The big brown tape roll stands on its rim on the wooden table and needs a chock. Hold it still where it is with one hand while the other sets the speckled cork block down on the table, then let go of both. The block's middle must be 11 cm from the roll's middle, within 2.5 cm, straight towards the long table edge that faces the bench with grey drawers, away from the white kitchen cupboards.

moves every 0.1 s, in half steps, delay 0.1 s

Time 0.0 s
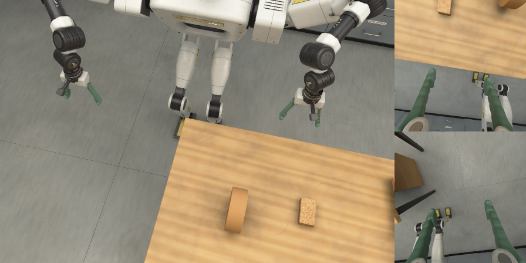C560 R383827474500600500402500522124e357723538 L600808440500600500403500522124e641710499

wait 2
R498500501
R496498501
R493498502
R491498504498500499500
R488496505498502499500e496496515
R486496507498502499500e498494516
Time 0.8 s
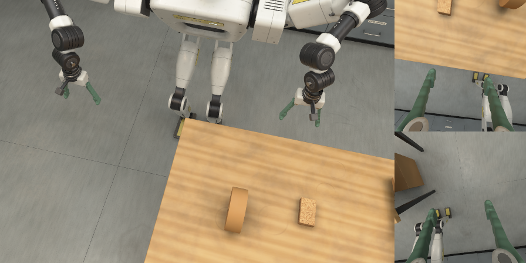C560 R382826475500600500402500522124e356723540 L600808440500600500403500522124e641710499

R486496507498500499500e495494519
R483494508496500499500e492498523
R479494509e492498525
R479496511497502497500e491500527
R478496513497502497500e492498531
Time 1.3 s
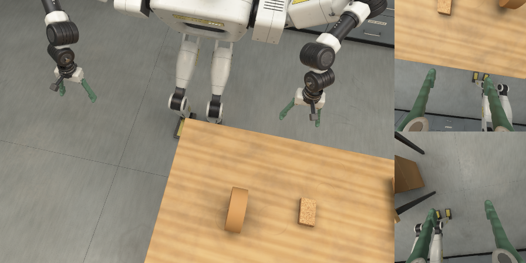C560 R377825477501600497403502523124e354722545 L600808440500600500403500522124e641710499

R478496515497502497500e492500531
R478496515497502497500e490504532
R476496514495500497500e491502535
R477498517495500497500e490504537
R479498517495500497500e490506539
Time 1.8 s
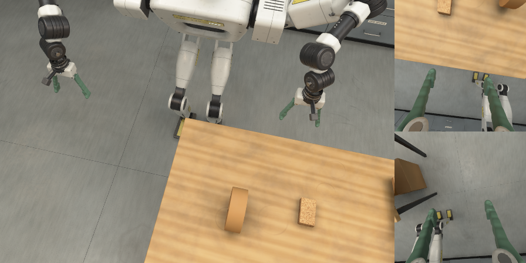C560 R370824481504600493403506524124e352723555 L600808440500600500403500522124e641710499

R479500517495500495500e489508541
R481502518493500494500e489512541
R483504518493500494500e489514543
R487506517493500494500e489516541
R490508516492498492500e489518541
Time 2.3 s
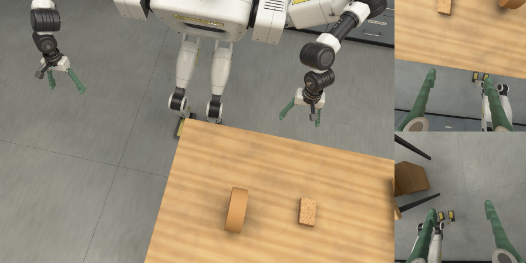C560 R365824486510599487404513523124e348726566 L600808440500600500403500522124e641710499

R494510517492498492500e487526542
R496512514492498492500e487528540
R501514513490496489500e490530539
R504514509490496489500e490532537
R509516506490496489500e490538532
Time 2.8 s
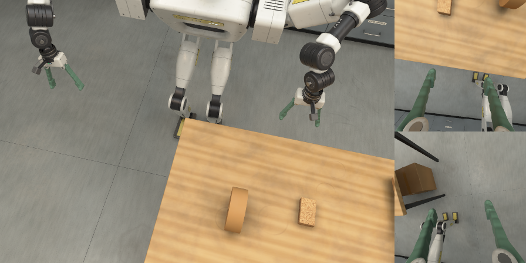C560 R363827490519596479405523520124e345733578 L600808440500600500403500522124e641710499

R512518501488494489500e489544528
R515518498487494488500e491544529
R520518493487494486500e490550524
R524518488487494486500e489556518
R527518482487494488500e490558514
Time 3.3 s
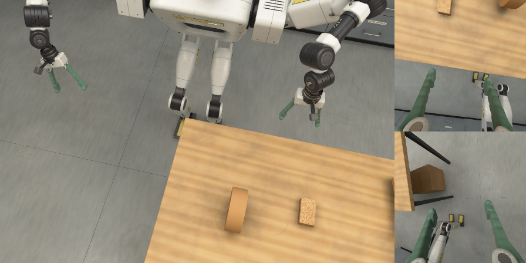C560 R366831490530591471407534512124e342745587 L600808440500600500403500522124e641710499

R531516475485492488500e489564510
R537514470485492488500e492564500
R538512464485492488500e494562492
R543512462485490488500e493564486
R548510457485490488500e493566478
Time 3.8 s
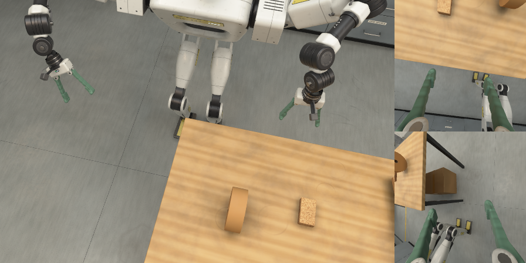C560 R375836484543582461411546500124e339763588 L600808440500600500403500522124e641710499

R553508454485490488500e497562472
R558502451484488490500e499558465
R563498450484486492500e500552459
R567496449486484492500e502546451
R569492450486484492500e505546448
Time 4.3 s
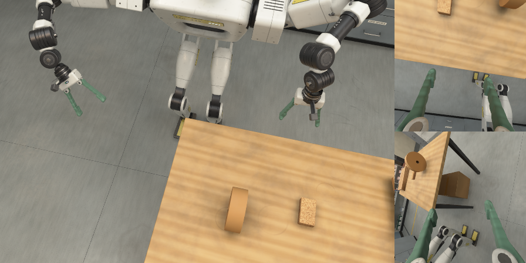C560 R392838470557569455419555481124e339780579 L600808440500600500403500522124e641710499

R573488451485484494500e507540448
R577486452485482496500e509532442
R579480452485482496500e510526437
R579480457485482496500e512522437
R580478461484480498500e515518436
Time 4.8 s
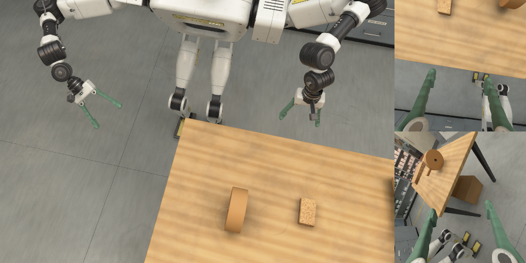C560 R413834456568559457427555460124e341790562 L600808440500600500403500522124e641710499

R582476463485480500500e516510432
R581476467485480502500e518504430
R580474471485480502500e520498433
R577474475486480505500e521494433
R574476476486480505500e521488435
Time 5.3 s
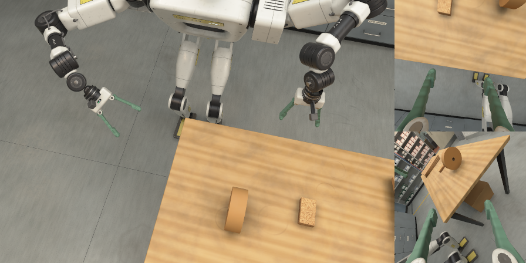C560 R433828447575554463436548441124e346792543 L600808440500600500403500522124e641710499

R573476480486482505500e522484438
R570476485486482507500e524482440
R567476489487482509500e525478443
R563480489487482509500e527476443
R560480491487482509500e526472449
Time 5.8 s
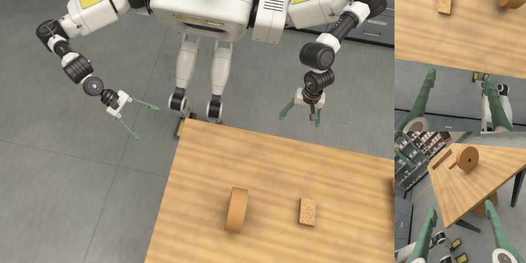C560 R455821441578555471447535423124e353788525 L600808440500600500403500522124e641710499

R555482494487484509500e524470455
R552484497489486510500e526468457
R548488498489486510500e525466461
R544488497489486510500e527468461
R540490498492486508500e526470465
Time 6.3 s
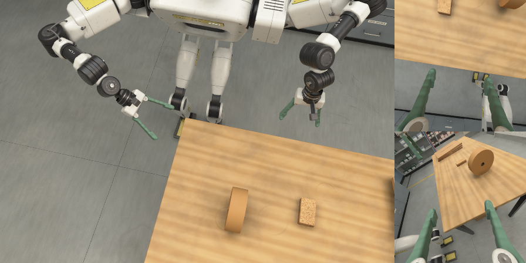C560 R471816440577559476457521412124e360779512 L600808440500600500403500522124e641710499

R535492499492488508500e522470473
R531492500491490510500e521474476
R531492502491490510500e523474475
R527494501492490508500e520470478
R523496500494492507500e517474484
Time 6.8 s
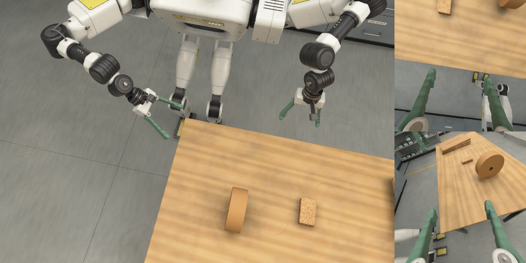C560 R481814439574564480467509406124e367771504 L600808440500600500403500522124e641710499

R518496501494494507500e516480486
R516496500494494507500e516482486
R514498502495494505500e514484487
R510498501497496503500e511486490
R508498500497498503500e508488494
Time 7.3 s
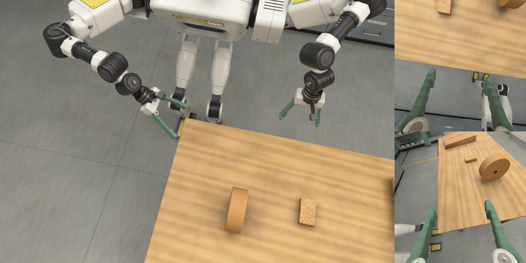C560 R486813440572567481472503404124e371766500 L600808440500600500403500522124e641710499

R506500500497498503500e508492494
Re505494495
hold
hold
hold
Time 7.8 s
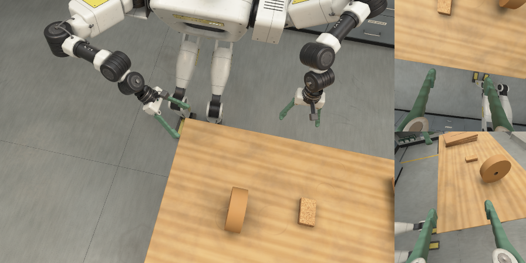C560 R487813439571568481474500403124e373763499 L600808440500600500403500522124e641710499

L502506492498500499476
L505514481496500501500
R502500501 L511526464491500502500
L516536446487500503500
L518546432483500504500
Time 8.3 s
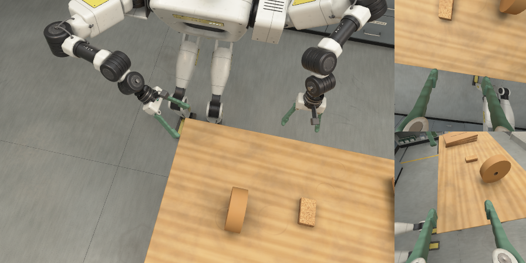C560 R487813439571568481474500403124e372764499 L601811436499600497403500522114e642712497

L519552426480500505500
L522554423480500505500
L523554421478500505500
L520554423478500505500
L520552423478500505500
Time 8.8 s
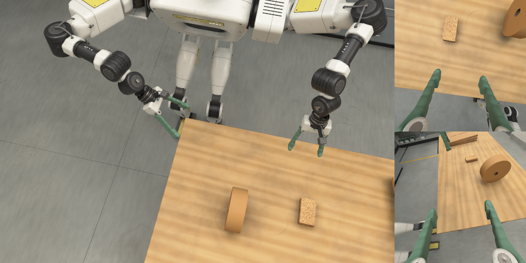C560 R487813439571568481474500403124e373764499 L607826416495598481403499522100e645722491

L521552421479500503500
L521552421478500505500
L520552423478500505500
R500500500 L522552425478500505500
L518548430481500503500
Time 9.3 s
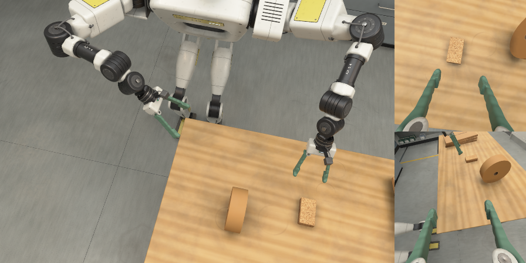C560 R487813439571568481474500403124e373764499 L613842393491592462403500523100e647734484

L516540440483500504500
L511526457487500503500
L507516475491500502500
L501506488
hold
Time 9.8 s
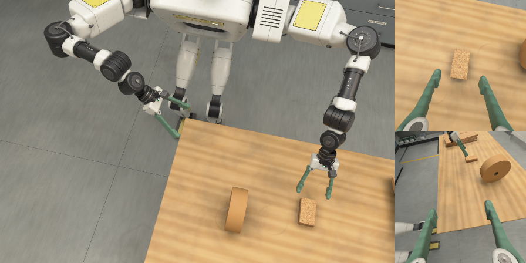C560 R487813439571568481474500403124e373763499 L617850381489587452403500523100e646742479

hold
hold
L499506496
L498514491
L496526484
L495534480
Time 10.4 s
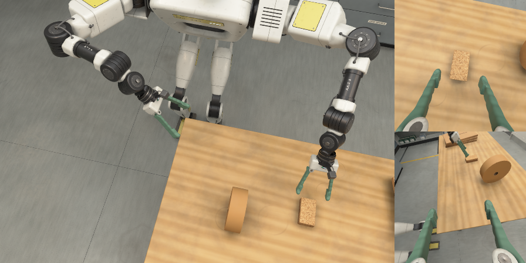C560 R487813440571568481474500403124e373764499 L616851380489587451403500523100e645743478

L496540476
L494542476
L493542478
L495538478
L496526483
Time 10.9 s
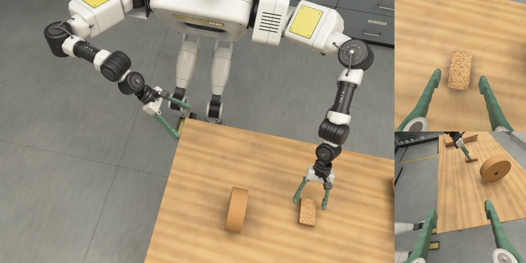C560 R487813439571568481474500403124e373764499 L615862373489587452403500523100e639749470

L497516489
L499508496
hold
hold
R500500500500500500471 L500500500499500502460
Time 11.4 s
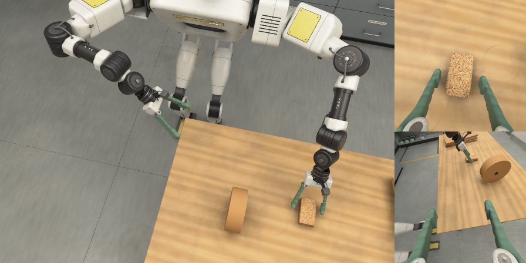C560 R487813439571568481474500403124e373764499 L614867370489587451403500523100e637752467

L500500500499500502460
L500500500500500500460
L500500500500500500460
L500500500500500500460
L500500500500500500460
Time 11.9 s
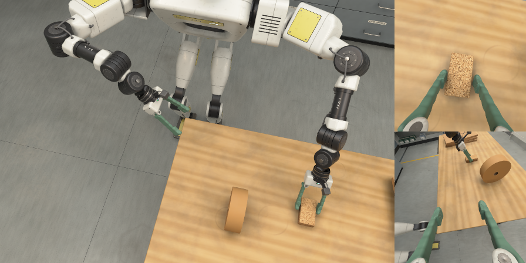C560 R487813439571568481474500403095e373764499 L614867370488586451403499523062e637752467

L499500502500500500490
L500500500500500500490
R500502500 L500498500500500500490
R509508496 L498492501500502500500
R523514491 L495484505500508500500
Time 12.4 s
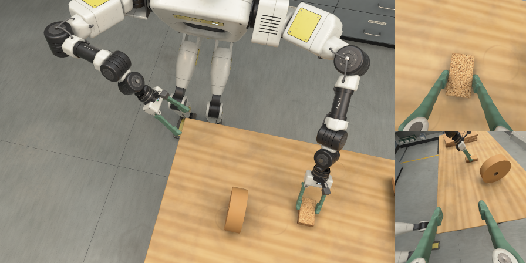C560 R488813439571568481474500403095e373764499 L614866371488586451403499523060e637752467

R541526484 L484474512500516500500
R557538478500498500500 L474468522500524500500
R574550472 L459466531500536500500
R583554468e571526457 L448472542500544500500
R587558467e579524457 L440478548500548500500
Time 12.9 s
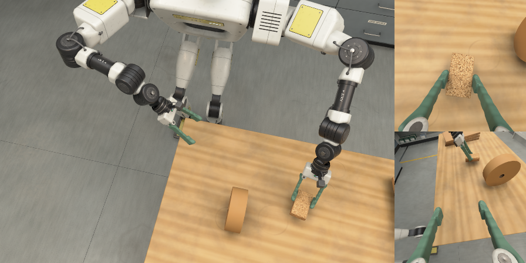C560 R503823434571568483476501403095e384769490 L607859376477586455411500545060e640747471

R587558467e582530461 L437482552502552501500
R587558467e585534466 L435486553502554501500
R587558467e588532471 L434488555502552501500
R585556468498500499500e588530478 L433488557502552501500
R577554473 L434490555500554500500
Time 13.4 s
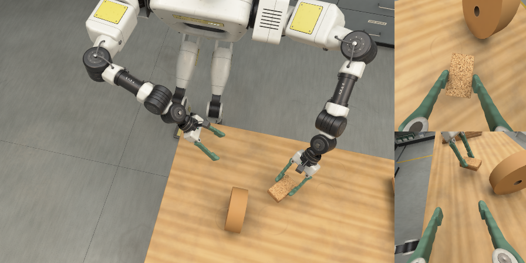C560 R525838425571568483476501403095e407777480 L591855390461587469439500579060e641742474

R563550479500500500500 L434492555500554500500
R550544484 L436494556502552501500
R534530488498500499500 L436494556501552502500
R520516495 L436496556501552502500e453478473
R507506498 L437496552500546500500e449478472
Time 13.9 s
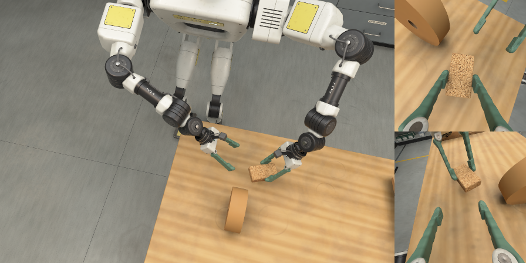C560 R541850420571568484477500403095e426783477 L571852407450586495490500600060e634737469

R502502501500500500500 L437496544500540500500e457486476
R500500500 L442498532500530500500e466498479
L451498520500522500500e479506484
L468498512502512501500e490510489
L480500507502506501500e496510493
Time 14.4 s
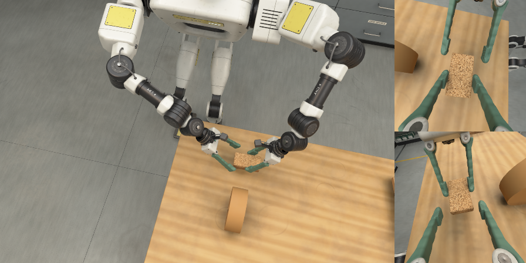C560 R542851420571568484477500403095e428784477 L556852416451587510520500598060e623734463

L489500501
hold
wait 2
R500500500500500500460
R500500500500500500460
R500500500500500500460
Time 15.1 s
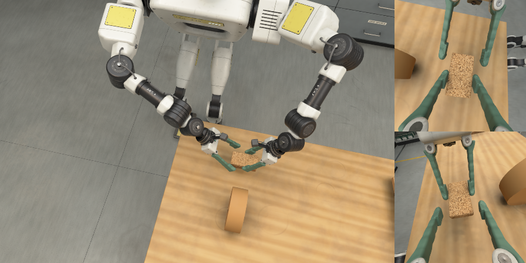C560 R542851420571568484477500403095e428784477 L554852417451586512523500597060e622735462

R500500500500500500460
R500500500500500500460
R500500500500500500460
R500500500500500500490
R500500500500500500490
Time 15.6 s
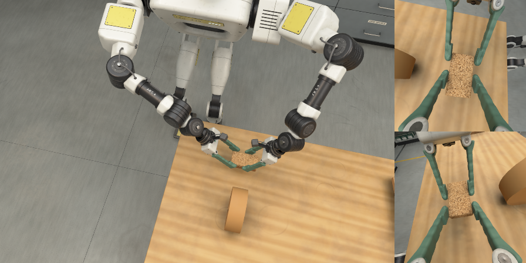C560 R542851419571568483477500403061e428784477 L554852417451586512523499597060e622735462

R499500502500500500490
hold
hold
L500500500
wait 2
L500500500500500500540
hold
